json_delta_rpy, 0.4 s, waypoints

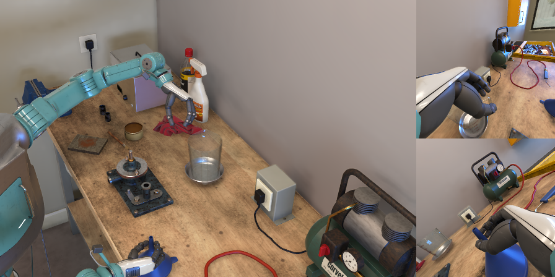R 540 150 102, -19 96 -19, 98 19 0, 16, tips 15 29 124, 21 59 125, 4 61 125. L 440 517 285, 20 -54 -82, -95 -31 -3, 29, tips 15 -25 124, 22 -69 125, 4 -69 125. Camera 1099 -719 1269, -33 73 -60, 91 42 2

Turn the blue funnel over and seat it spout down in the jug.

{"right": {"position": {"x": 0.0, "y": 0.0, "z": 4.5}, "grip": 0.01, "thumb": {"thumb_x": 1.1, "thumb_y": 18.4, "thumb_z": -5.1}, "index": {"index_x": -0.8, "index_y": -10.9, "index_z": -4.4}, "middle": {"middle_x": 0.0, "middle_y": -6.0, "middle_z": -2.0}}, "left": {"position": {"x": 0.4, "y": -3.1, "z": 1.1}, "rotation": {"roll": -0.9, "pitch": 0.3, "yaw": 0.0}, "thumb": {"thumb_x": 0.1, "thumb_y": 0.5, "thumb_z": 0.3}, "index": {"index_x": 0.0, "index_y": 0.1, "index_z": 0.0}, "middle": {"middle_x": 0.0, "middle_y": -0.1, "middle_z": 0.0}}}
